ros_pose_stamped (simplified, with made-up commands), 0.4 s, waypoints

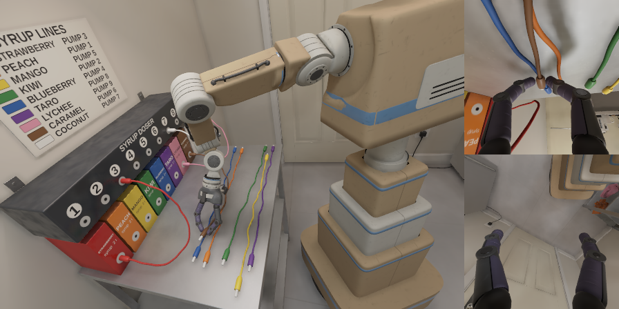R 271 -345 285, 0 0 -100, 0 100 0, 126, tips 0 -74 146, 0 74 147. L -2 673 21, -41 43 -81, -72 -69 0, 16, tips 0 15 146, 0 -18 146. Base. Camera -477 569 609, 82 -8 -57, -25 -94 -22
right_pose: {position: {x: 0.2713, y: -0.3447, z: 0.2851}, orientation: {x: 0.000, y: -1.000, z: 0.000, w: 0.001}}
right_gripper: {position: 0.1261}
right_thumb: {thumb_x: 0.0000, thumb_y: -0.0744, thumb_z: 0.1461}
right_index: {index_x: 0.0000, index_y: 0.0736, index_z: 0.1467}
left_pose: {position: {x: -0.0019, y: 0.6732, z: 0.0211}, orientation: {x: -0.875, y: 0.371, z: 0.287, w: 0.124}}
left_gripper: {position: 0.0164}
left_thumb: {thumb_x: 0.0000, thumb_y: 0.0148, thumb_z: 0.1460}
left_index: {index_x: 0.0000, index_y: -0.0182, index_z: 0.1462}
base: {forward: 0.0000, left: 0.0000, turn_left: 0.000}

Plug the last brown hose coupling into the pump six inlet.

right_pose: {position: {x: 0.2716, y: -0.3445, z: 0.2850}, orientation: {x: 0.000, y: -1.000, z: 0.000, w: 0.000}}
left_pose: {position: {x: -0.0020, y: 0.6731, z: 0.0187}, orientation: {x: -0.875, y: 0.371, z: 0.286, w: 0.124}}
left_gripper: {position: 0.0000}
left_thumb: {thumb_x: 0.0000, thumb_y: 0.0075, thumb_z: 0.1443}
left_index: {index_x: 0.0000, index_y: -0.0083, index_z: 0.1436}
